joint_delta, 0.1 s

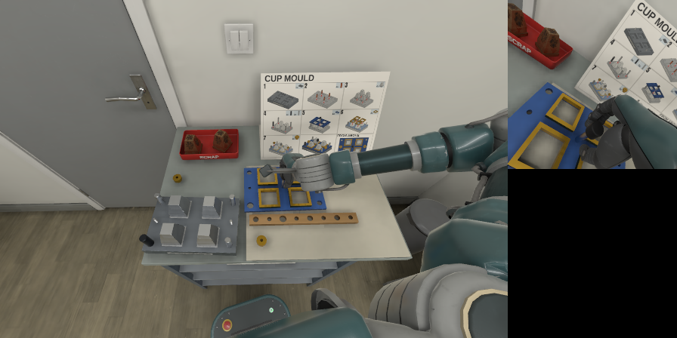R joints 88 67 -124 129 -157 62 -76, 442 -218 77, 2 7 -100, 97 -25 0, 27, tips 15 24 124, 24 66 126, 6 67 125, -10 40 66, -21 39 59. Torso joints 787. Base. Head -16 55. Camera 122 -25 648, 55 -15 -82, -27 -96 0

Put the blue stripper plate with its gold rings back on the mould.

R496501498495496491498491t500503500i500494500m500495500r500500499l500500500 B500500500
